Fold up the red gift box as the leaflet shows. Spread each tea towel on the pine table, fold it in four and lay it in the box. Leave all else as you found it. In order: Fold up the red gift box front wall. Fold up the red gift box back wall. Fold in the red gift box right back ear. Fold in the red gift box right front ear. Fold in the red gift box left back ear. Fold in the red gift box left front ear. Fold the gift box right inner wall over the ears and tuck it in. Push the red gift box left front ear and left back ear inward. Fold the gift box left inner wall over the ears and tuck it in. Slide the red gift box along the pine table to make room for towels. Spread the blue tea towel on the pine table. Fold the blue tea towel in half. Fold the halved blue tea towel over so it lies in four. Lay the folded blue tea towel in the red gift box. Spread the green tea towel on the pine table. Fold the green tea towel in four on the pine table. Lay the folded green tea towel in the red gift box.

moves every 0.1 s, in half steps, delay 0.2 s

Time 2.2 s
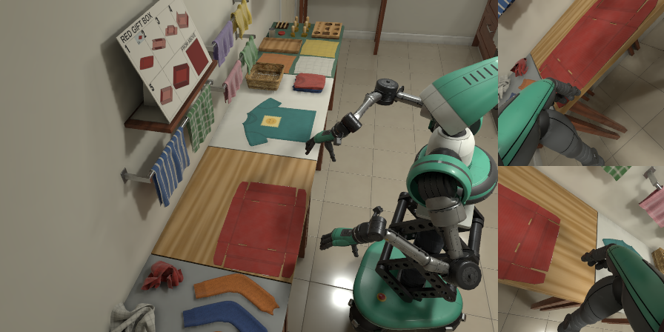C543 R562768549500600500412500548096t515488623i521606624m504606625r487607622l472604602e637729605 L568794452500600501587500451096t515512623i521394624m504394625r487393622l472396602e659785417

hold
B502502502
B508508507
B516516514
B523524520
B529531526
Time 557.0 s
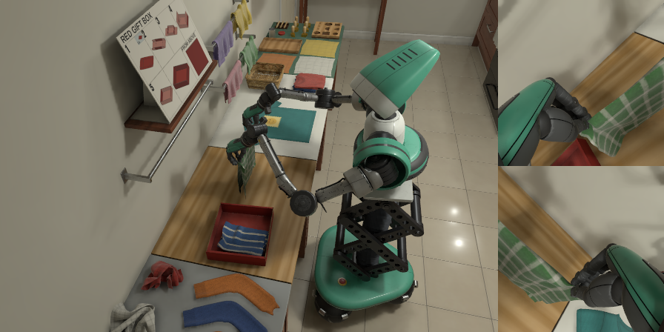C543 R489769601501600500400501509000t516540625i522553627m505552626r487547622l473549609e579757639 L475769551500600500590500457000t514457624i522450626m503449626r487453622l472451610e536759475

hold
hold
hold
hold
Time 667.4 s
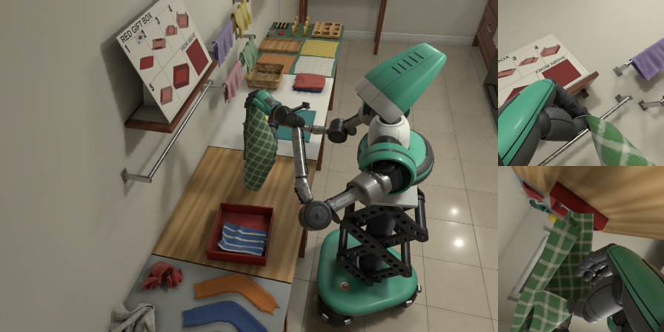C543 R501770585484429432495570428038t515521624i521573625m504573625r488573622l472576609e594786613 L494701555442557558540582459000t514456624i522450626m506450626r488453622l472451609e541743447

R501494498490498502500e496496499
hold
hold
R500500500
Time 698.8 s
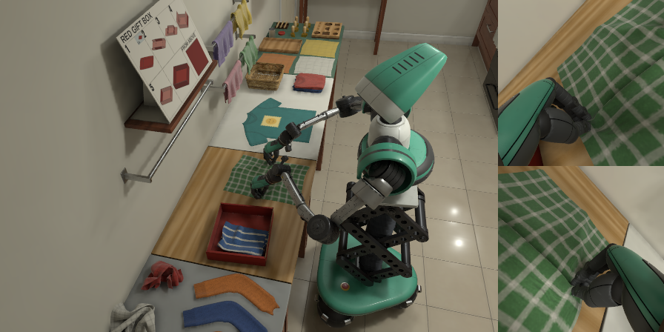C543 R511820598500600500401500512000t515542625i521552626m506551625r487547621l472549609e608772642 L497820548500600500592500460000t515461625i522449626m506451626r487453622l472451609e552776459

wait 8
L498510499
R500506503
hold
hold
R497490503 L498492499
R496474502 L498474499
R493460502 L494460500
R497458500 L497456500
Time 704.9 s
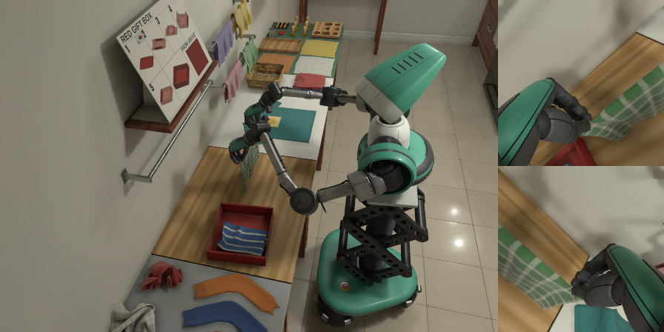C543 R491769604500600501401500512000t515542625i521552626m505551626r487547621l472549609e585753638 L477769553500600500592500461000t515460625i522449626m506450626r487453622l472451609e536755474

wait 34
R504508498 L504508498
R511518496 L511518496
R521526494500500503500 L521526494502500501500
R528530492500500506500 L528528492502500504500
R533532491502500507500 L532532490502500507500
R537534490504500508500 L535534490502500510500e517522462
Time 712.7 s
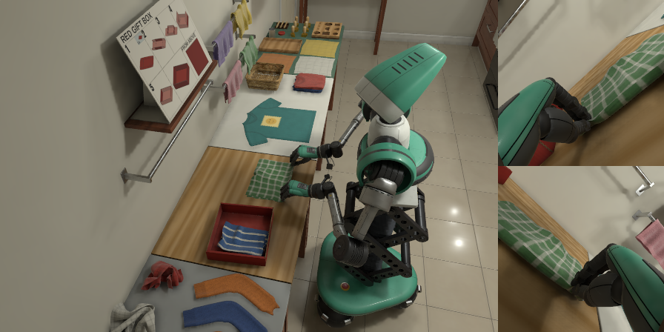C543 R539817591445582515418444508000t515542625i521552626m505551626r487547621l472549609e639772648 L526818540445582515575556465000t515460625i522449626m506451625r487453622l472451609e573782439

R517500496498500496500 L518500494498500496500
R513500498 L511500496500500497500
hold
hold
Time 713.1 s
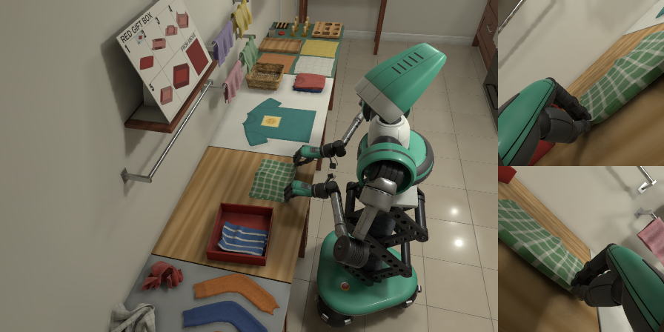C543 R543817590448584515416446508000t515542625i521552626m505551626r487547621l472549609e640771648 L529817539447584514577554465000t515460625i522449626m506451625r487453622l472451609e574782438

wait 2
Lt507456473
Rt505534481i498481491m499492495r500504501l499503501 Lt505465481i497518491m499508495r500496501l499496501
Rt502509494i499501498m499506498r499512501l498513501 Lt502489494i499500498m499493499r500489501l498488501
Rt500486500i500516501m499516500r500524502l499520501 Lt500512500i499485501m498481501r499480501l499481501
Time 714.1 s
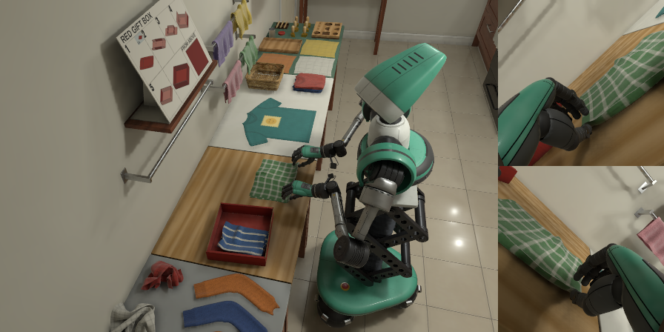C543 R543817590448584515416446508027t515526624i521569626m504566625r487568623l471569610e640771648 L529817539448584514577554465027t515474624i521432626m504432625r487434622l471430610e573782438

Li500502500
Ri500499500
Li500501500
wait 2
R503496500500498497500 L504496498500500497500
R506494500501496496500 L507494498
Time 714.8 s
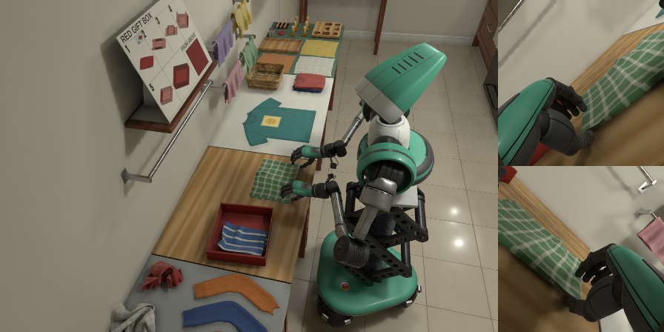C543 R543817590448584515416446508032t515523624i521570625m504570625r487570622l473573609e640771648 L529817539447584514577554465032t515476624i521430625m504430625r488430622l472427609e574782438

R507490501501492493500 L510490498498500496500
R507486501501488490500 L513486498498502493500
R504480501496480486500 L510482498501506490500
R502478504492474485500 L505478497503508487500
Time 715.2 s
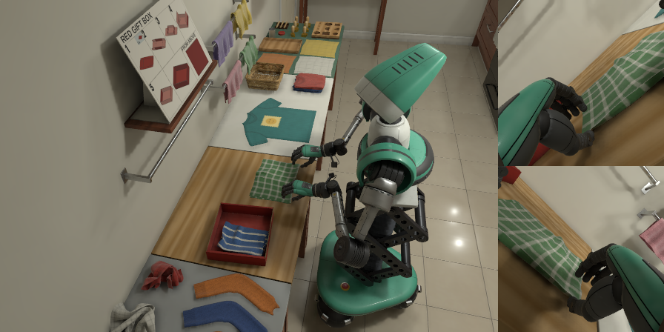C543 R544816590451586513414450504032t515523624i521570625m504570625r487570622l473573609e640767651 L531816539450585513578551464031t515476624i521430625m504430625r488430622l472427609e573781437

R499476504489468485500 L503476497503510484500
R498478506487468484500 L503474497503510484500
R495478506493472484500 L500476500499512486500
R490478505500478484500 L496478502493516486500
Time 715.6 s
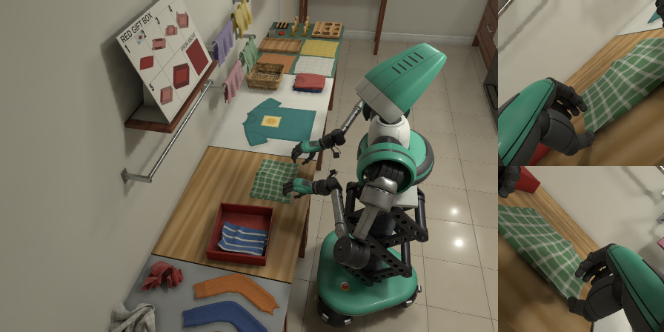C543 R545811590459591499410459489032t515523624i521570625m504570625r487570622l473573609e641753657 L533812538460590518580544460031t515476624i521430625m504430625r488430622l472427609e572776433

R483480504502482486500 L492478504492516488500
R478482505503482484500 L490480505492516488500
R474482507504482485500 L489482507493516486500
R471484507504482485500 L488482508493516486500
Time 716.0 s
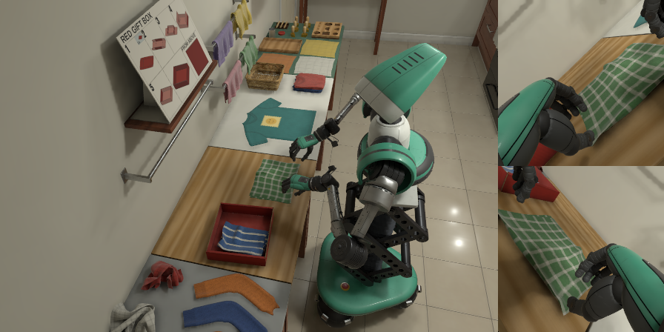C543 R542807591470595493408469475032t515523624i521570625m504570625r487570622l473573609e639748658 L532808539470594518579535450031t515476624i521430625m504430625r488430622l472427609e567771432

R468486507504482485500 L489484507492516488500
R468486507503482484500 L489484507492516488500
R469486505502482488500 L491486508492518491500
R472488502504482493500 L494488510492520494500
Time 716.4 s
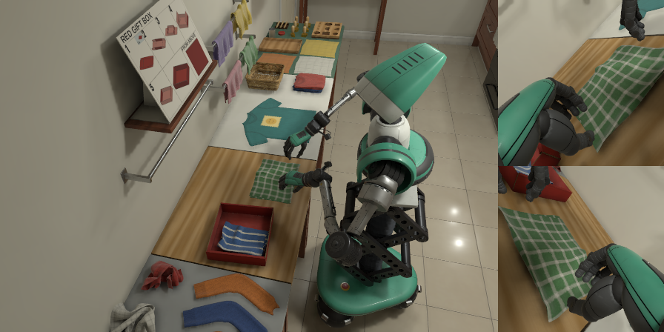C543 R536804592481598493410480461032t515523624i521570625m504570625r487570622l473573609e632749658 L530804540481597515576524439031t515476624i521430625m504430625r488430622l472427609e563766432

R472490502504482493500 L497488510494522495500
R472490502502484494500e464500496 L495488512494522495500
R480492502503490497500 L496492507495516496500
R492496501
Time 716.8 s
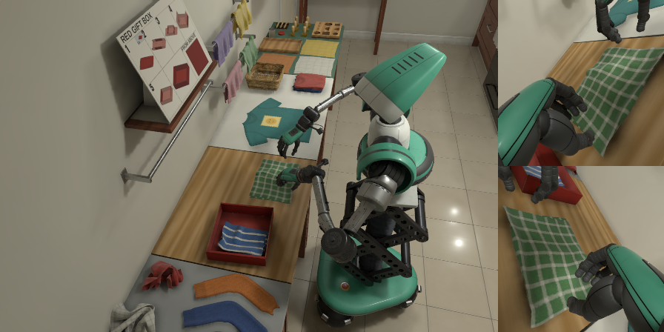C543 R530802592488599493415486449032t515523624i521570625m504570625r487570622l473573609e625750657 L529802542488599512567517427031t515476624i521430625m504430625r488430622l472427609e559763434

hold
hold
hold
R484496500501492498500 L499496507498510499500
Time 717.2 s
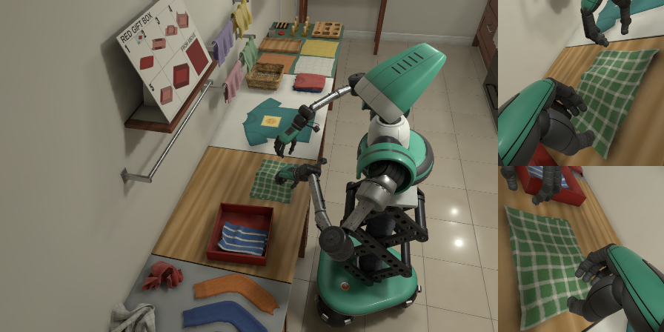C543 R529801593489599494416488447032t515523624i521570625m504570625r487570622l473573609e623750657 L529801543490599511563515424031t515476624i521430625m504430625r488430622l472427609e558763434

R470492498501486496500 L498492514495518496500
R463490497502484494500 L496492517494522495500
R463492497504482495500 L496492517494522495500e477486518
R467492496504482495500 L499492517493524496500
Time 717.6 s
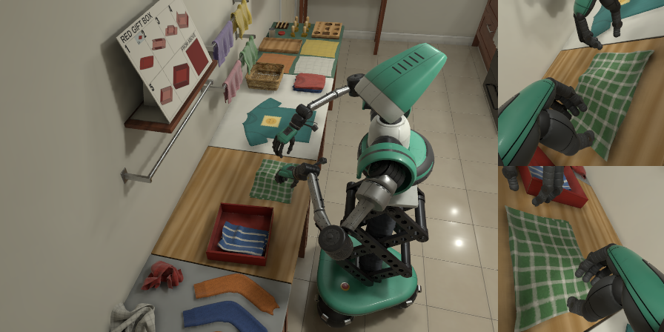C543 R525800592491599494420490442032t515523624i521570625m504570625r487570622l473573609e618751656 L529800545492599510557512419031t515476624i521430625m504430625r488430622l472427609e556762436

R468492494504484495500 L500492518493524496500
R470494493504484495500 L500496518494522495500
R471496494504484495500 L500496518495522496500
R474498494503484497500 L500498518497522497500
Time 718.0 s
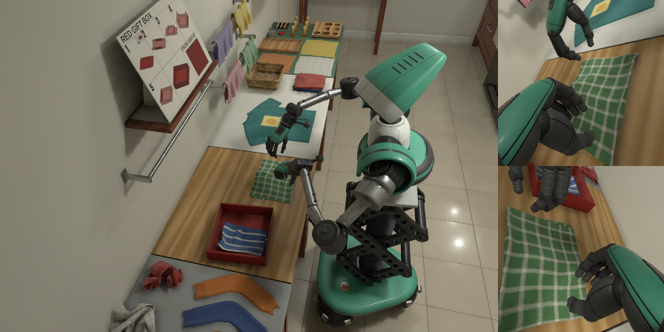C543 R518799591495600496427494432032t515523624i521570625m504570625r487570622l473573609e608753652 L528799548496600505542506410031t515476624i521430625m504430625r488430622l472427609e551760440

R476500491501484498500 L500498518497522497500
R478500489501484498500 L501498517498522499500
R478498489501486498500 L501500517498522499500
R478498486501486498500 L500500516499520502500
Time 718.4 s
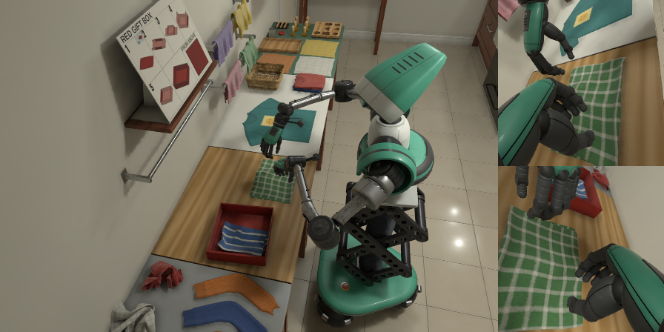C543 R513799590498600498436497423032t515523624i521570625m504570625r487570622l473573609e601754648 L528799552499600503527503404031t515476624i521430625m504430625r488430622l472427609e548760445

R478500486502484501500 L501500517499520502500
R479500485502484501500 L501500517498520499500
R479500485500486500500 L503498518498522499500
R479500482501486498500 L503498518500522500500
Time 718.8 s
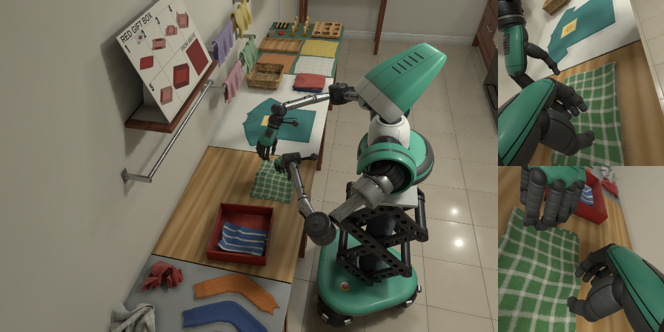C543 R508799587499600499445498416032t515523624i521570625m504570625r487570622l473573609e595755644 L529799556499600502512502401031t515476624i521430625m504430625r488430622l472427609e546760449

R480500480501486498500 L503500518500520500500
R480500480501484498500 L502502520500520500500
R480500480500484500500 L502500520500522500500
R481500479500486500500 L503500518497522500500
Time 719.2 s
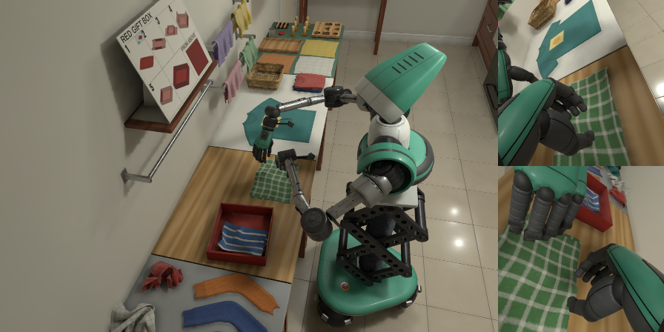C543 R503799583500600499454499411032t515523624i521570625m504570625r487570622l473573609e588755639 L529799559500600501496501400031t515476624i521430625m504430625r488430622l472427609e543760454

R482500477502486501500 L503500518497520500500
R485500477502486501500 L503502518500518500500
R488500480500488500500 L504502514500516500500
R493500484501492498500 L504500511500512500500
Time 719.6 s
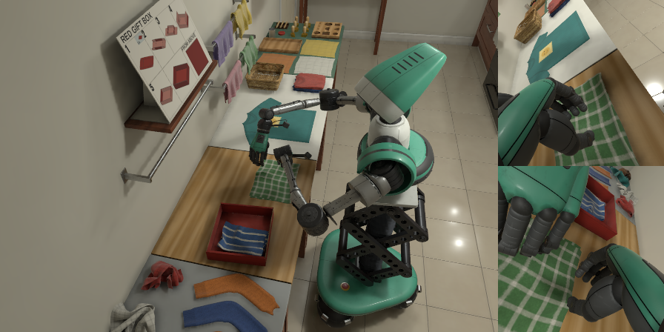C543 R500799578500600500465500406032t515523624i521570625m504570625r487570622l473573609e582755633 L529799563500600500481500402031t515476624i521430625m504430625r488430622l472427609e541761460

R495500488501494498500 L502500510500510500500
R497500495
R498500499
hold
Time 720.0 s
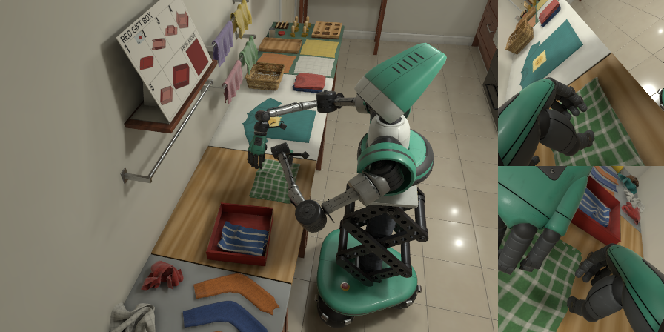C543 R498799575501600500470501405032t515523624i521570625m504570625r487570622l473573609e579755630 L530800566500600500472500404031t515476624i521430625m504430625r488430622l472427609e541761463

hold
R502500501 L502500501
R503500505 L503500505 B500501501
R505498510 L505500510 B501503503
R510498513500502500500 L508498512500502500500 B502504504
R511500517e514496520 L508498515 B502505505
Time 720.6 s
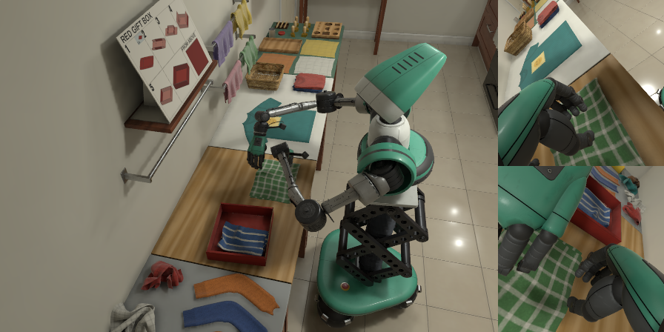C543 R498800575501600500470501405032t515523624i521570625m504570625r487570622l473573609e579755630 L530800566500600500473500404031t515476624i521430625m504430625r488430622l472427609e541761463

R511502525500502500500 L512500520500502500500 B502507506
R515498529500502500500 L515500526500504500500 B502508508
R518498531500504500500 L517498527500504500500 B503509509
R520500535500504500500 L517498530500504500500e492496528 B503510510
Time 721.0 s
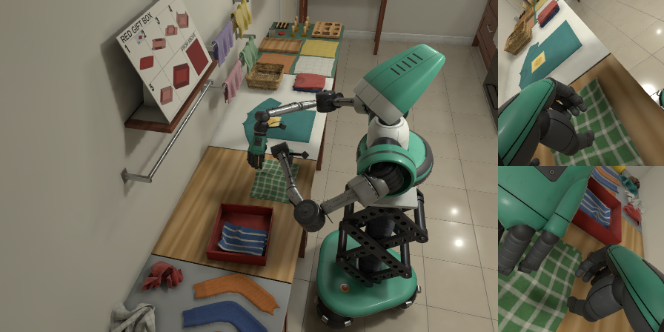C543 R498800576500600500471500404032t515523624i521570625m504570625r487570622l473573609e579755631 L530800566500600500472500404031t515476624i521430625m504430625r488430622l472427609e539762463

R520500538500504500500 L520500535500504500500e493496530 B504512510
R523500541500504500500 L520500538500504500500 B504513511
R525498545500506500500 L522498539502504501500 B504514513
R527500549500506500500 L526500540500506500500 B504514514
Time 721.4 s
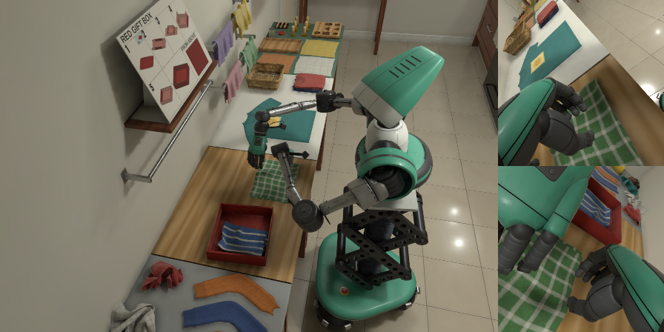C543 R498799575500600500471500404032t515523624i521570625m504570625r487570622l473573609e580755631 L530800566500600499472500404031t515476624i521430625m504430625r488430622l472427609e537761463

R528498550500506500500 L528498544500506500500 B505515514
R529500553501506498500 L527498546500506500500 B505515514
R529502553500506497500 L525500548502506501500 B505516515
R530498554498506499500e541486532 L528500547502506501500 B505516515
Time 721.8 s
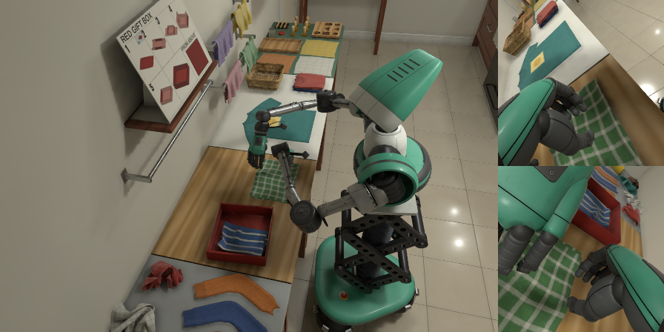C543 R498799575499600500470500405032t515523624i521570625m504570625r487570622l473573609e580755631 L530799566500600499472499404031t515476624i521430625m504430625r488430622l472427609e536762462

R532498555500506500500 L530498549500506500500 B505517515
R532498555500504500500 L530498549500506500500 B505516516
R533500554500506500500 L528498550500506500500 B505516516
R530500554501506498500 L527500549502506501500 B505516515
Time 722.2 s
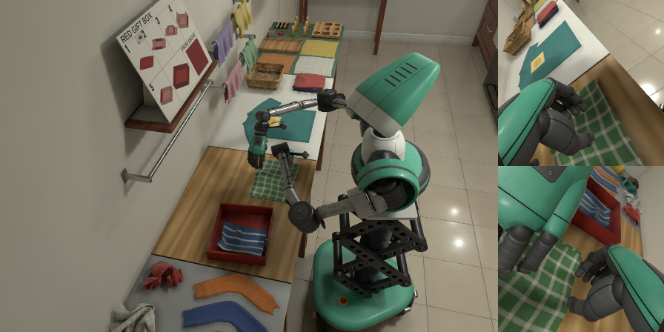C543 R498799575500600500470500405032t515523624i521570625m504570625r487570622l473573609e581752629 L530800566500600499472499404031t515476624i521430625m504430625r488430622l472427609e535762462

R530500554501506498500 L527500549502506501500 B506517515
R527498552500506500500 L528500544501506498500 B505516515
R527500549500506500500 L526498543501504498500 B505515514
R527500549 L526498543500504500500 B504514513
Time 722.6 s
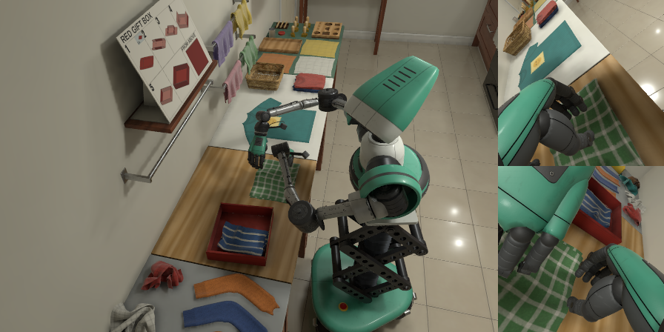C543 R498799575500600501470500405032t515523624i521570625m504570625r487570622l473573609e581749626 L530800566500600499472499404031t515476624i521430625m504430625r488430622l472427609e535761462

R527498546498504499500 L525498542502506501500e505488538 B504514513
R524498543498504499500 L522500539 B504513512
R522498539501504498500 L520498535502504501500 B504512511
R519500537501504498500 L518500531500504500500 B504511510
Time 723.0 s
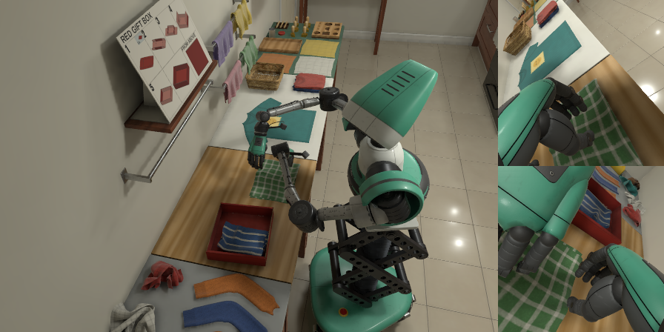C543 R498799575500600500471500404032t515523624i521570625m504570625r487570622l473573609e582746623 L530800566500600500472500404031t515476624i521430625m504430625r488430622l472427609e536760462

R517500533500504500500 L515500529 B503510509
R515500529500504500500 L515498526500502500500 B503508508
R515500523 L513498522500502500500 B502507507
R513498519500502500500 L511498517500502500500 B502506506
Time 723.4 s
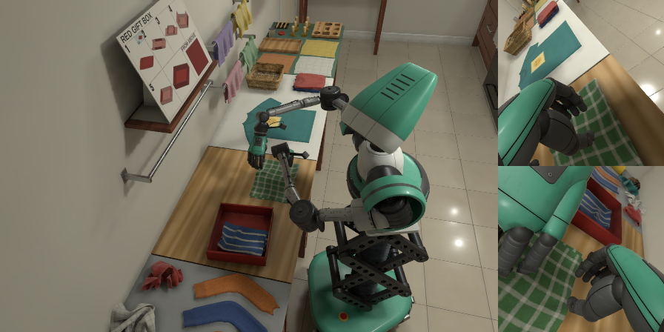C543 R498799575500600500471500404032t515523624i521570625m504570625r487570622l473573609e582743620 L530800566501600500473500404031t515476624i521430625m504430625r488430622l472427609e537759462

R508500515 L508500512500502500500 B501504504
R505498510 L505500507 B501503503
R502500507 L503500505
hold
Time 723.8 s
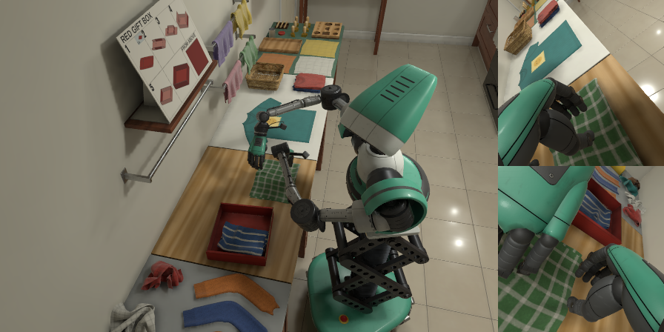C543 R498799575500600501471501404032t515523624i521570625m504570625r487570622l473573609e582742619 L530800565501600500473500404031t515476624i521430625m504430625r488430622l472427609e537759462

hold
hold
R501508498t500494500i500506500m500506500r500507500l500506500 L500508500t500506500i500494500m500494501r500493500l500494500
R501520498t500488500i500512500m500512500r500512500l500509500 L500520500t500512500i500488500m500489501r500488500l501492500e498498499
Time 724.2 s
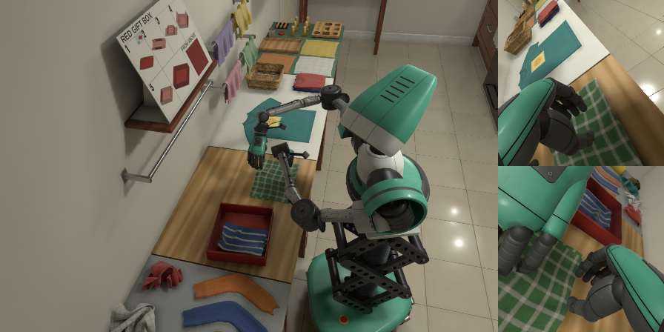C543 R498799575500600500471500404032t515523624i521570625m504570625r487570622l473573609e582742619 L530800566500600500473500404031t515476624i521430625m504430625r488430622l472427609e537759462

R503534500r500511500l500511500 L502532501t500512500m500489500r500488500l500489500e497494497
R504542498 L500540503i500493500e496492499
R504544498 L500546503e499496502
R504544498499498502500r500501500 L502546501e502504501
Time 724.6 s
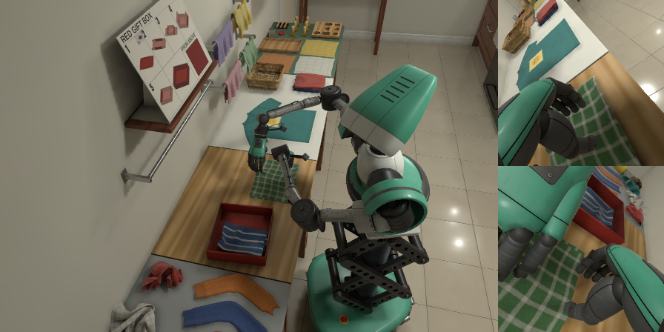C543 R498805575500600500471501404054t515513624i521581625m504581625r487581622l473583609e582743619 L530805566501600499473500404053t515487624i521419625m504419625r488418622l473417609e537758462

R504546498 L502544501502498501500
R504544498 L502544501
R504534498 L502534501
R501522498 L502522501
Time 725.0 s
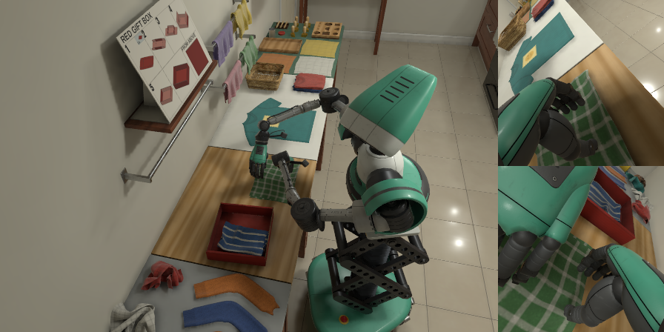C543 R499814574500600500472500404056t515511624i521582625m504582625r487583622l473585609e581746618 L530814566500600500474500403056t515489624i521418626m504418625r488417622l472415609e538760462

R501510498 L500510500
hold
R500500500 L500500500
hold
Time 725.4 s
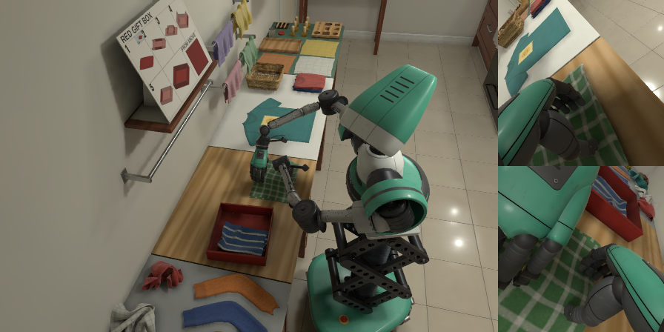C543 R499819574500600500472500404056t515511624i521582625m504582625r487583622l473585609e581747617 L531819566500600500474500403056t515489624i521418626m504418625r488417622l472415609e539761463

hold
R500500500 L500502500
R500504500 L501504498
R500506500 L501506498
R500506500 L500506500
R500506500 L500506500
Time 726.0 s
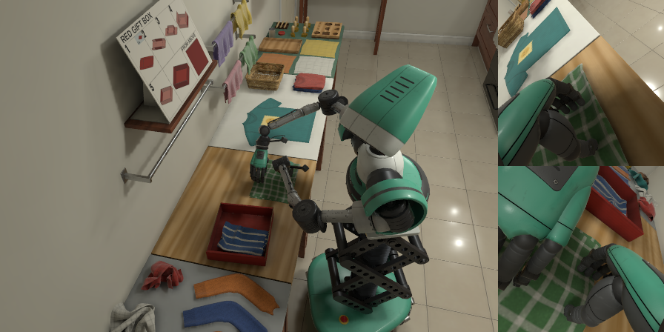C543 R499819574500600500472500404056t515511624i521582625m504582625r487583622l473585609e581748617 L531819566500600500474500403056t515489624i521418626m504418625r488417622l472415609e539762463

R501506498 L500506500
R503506500 L500506500
R502506501 L500506500
Rm500501501 L500508500
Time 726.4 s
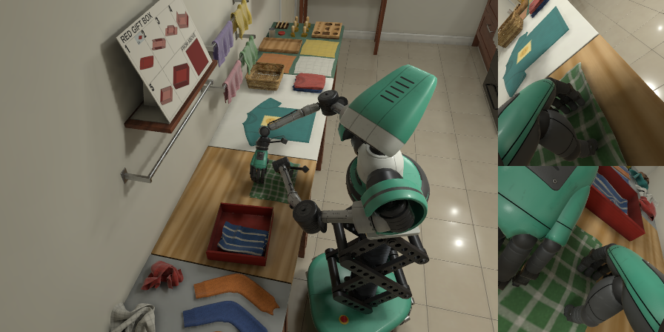C543 R499820574499600500472500404056t515511624i521582625m504582625r487583622l473585609e581748617 L531821566500600500474500403056t515489624i521418626m504418625r488417622l472415609e539762463

hold
Lt500499500m500500501
L498506499i500499500
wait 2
R502508501i500501500m500502501
Ri500501501m500502502
R502506501t499500500
hold
Lt501498501m500499501
Rt501500500
